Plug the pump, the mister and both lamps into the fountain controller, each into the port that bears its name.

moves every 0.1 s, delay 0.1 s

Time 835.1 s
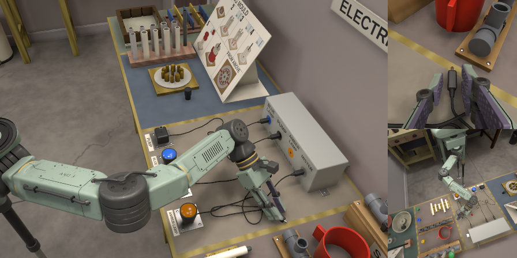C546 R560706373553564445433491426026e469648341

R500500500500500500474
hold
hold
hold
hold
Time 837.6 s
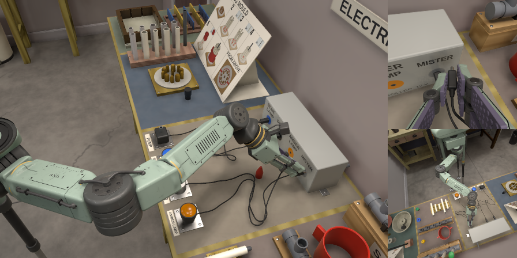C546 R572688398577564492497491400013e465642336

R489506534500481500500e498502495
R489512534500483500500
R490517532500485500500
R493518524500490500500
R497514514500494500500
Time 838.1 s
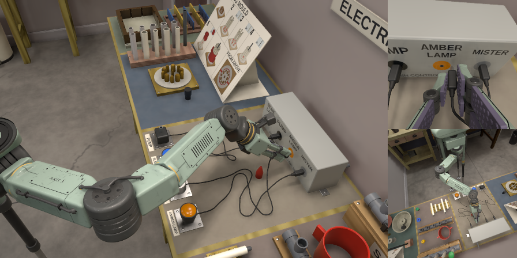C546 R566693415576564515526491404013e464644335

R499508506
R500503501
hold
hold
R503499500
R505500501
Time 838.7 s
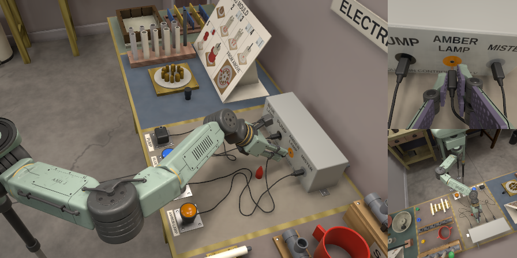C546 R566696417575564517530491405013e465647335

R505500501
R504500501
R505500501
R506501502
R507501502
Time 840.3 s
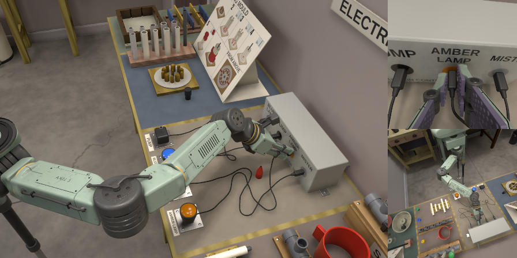C546 R570696419575564517529491405013e467648339

hold
hold
hold
hold
R499500500500500500513
hold
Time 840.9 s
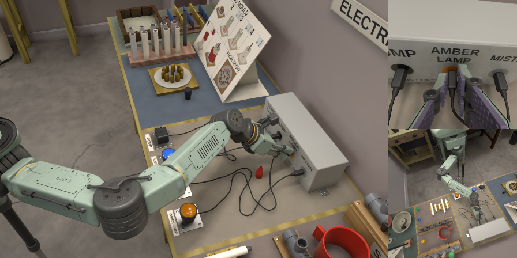C546 R570696418576563518529491405013e467648338

hold
hold
hold
hold
R499497499
R496493498
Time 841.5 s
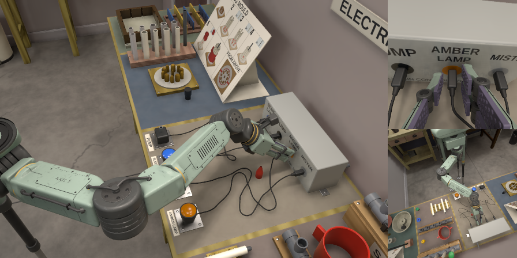C546 R570696418576563518529491405026e467648338

R489486496
R481478495500500501500
R473471492499500502500e485475486
R466469489499500503500e480471483
R462470488499500503500e480482479
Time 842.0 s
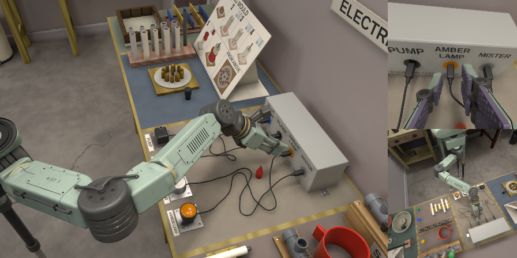C546 R561686416575564517529491405026e463642333

R460471487499500503500e481492476
R461474488499500503500e482493479
R464477489499500503500e485498482
R471481491e490505485
R481487494
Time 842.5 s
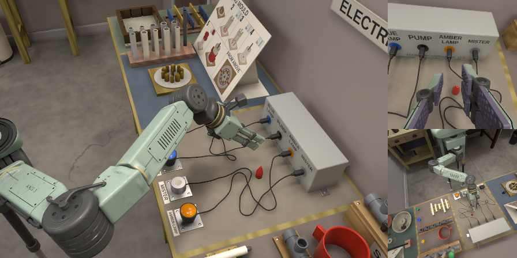C546 R542672409572568516530491405026e453636322

R489493497500500501500
hold
hold
hold
hold
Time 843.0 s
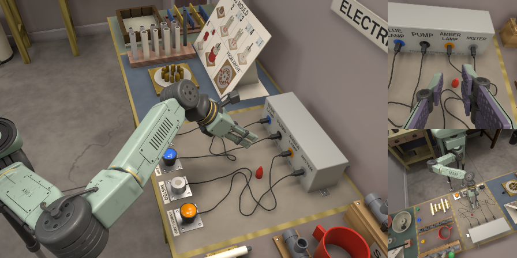C546 R538669408571568516530491405026e451636319

hold
hold
R500500499
hold
R500500500
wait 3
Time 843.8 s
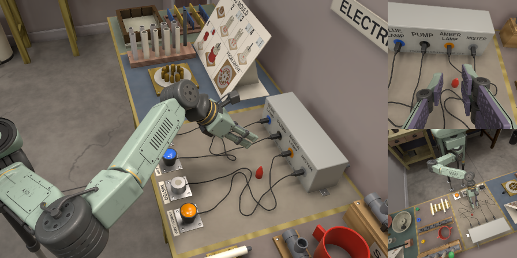C546 R538669408571568516530491405026e451636319

hold
hold
hold
hold
hold
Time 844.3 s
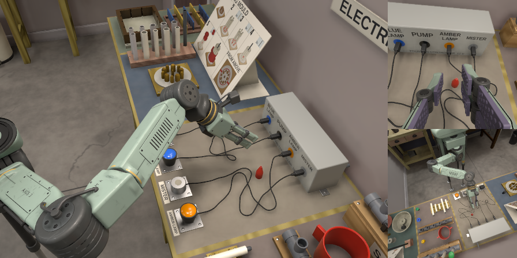C546 R538669408571568516530491405026e451636319

done
